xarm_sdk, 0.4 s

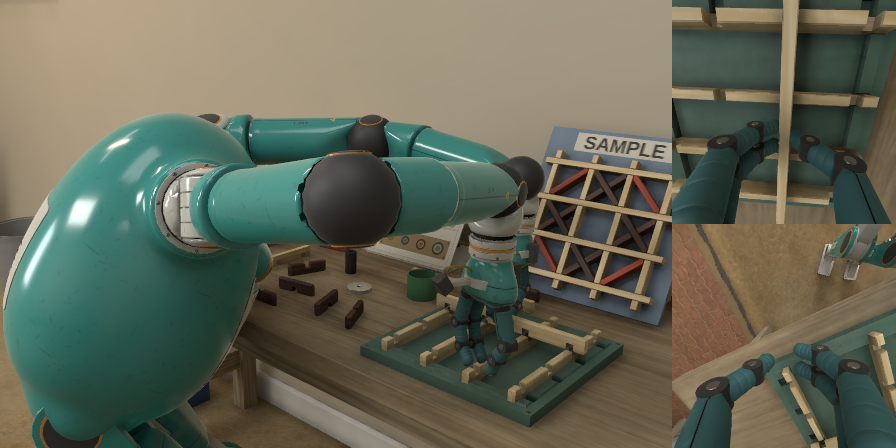R 429 -347 875, -2 -1 -100, -22 98 -1, 20, tips 0 -19 146, 12 18 147, -12 18 147. L 561 -138 839, -4 -3 -100, 83 56 -5, 6, tips 0 13 144, 12 -11 146, -12 -10 146. Base. Camera 57 -1164 1320, 19 94 -28, 98 -20 0
right.set_servo_cartesian([428.5, -346.8, 875.3, -179.5, -1.1, -167.5])
right.set_gripper_position(137)
right.move_thumb(0.0, -19.0, 145.8)
right.move_index(11.5, 18.3, 146.8)
right.move_middle(-11.5, 18.4, 146.7)
left.set_servo_cartesian([560.6, -137.8, 839.4, -177.2, 0.0, 124.0])
left.set_gripper_position(39)
left.move_thumb(0.0, 12.5, 144.3)
left.move_index(11.5, -10.5, 146.0)
left.move_middle(-11.5, -10.3, 146.3)
base.move(0.0, 0.0, 0.0)

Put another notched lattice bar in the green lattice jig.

right.set_servo_cartesian([428.7, -346.7, 875.4, -179.5, -1.1, -167.5])
right.set_gripper_position(132)
right.move_thumb(0.0, -19.0, 145.9)
right.move_index(11.5, 17.9, 146.1)
right.move_middle(-11.5, 18.1, 146.2)
left.set_servo_cartesian([560.4, -137.7, 820.3, -177.1, 0.1, 124.1])
left.set_gripper_position(0)
left.move_thumb(0.0, -9.6, 133.2)
left.move_index(11.5, 9.3, 136.1)
left.move_middle(-11.5, 9.3, 136.7)
base.move(-0.1, 0.2, 0.0)
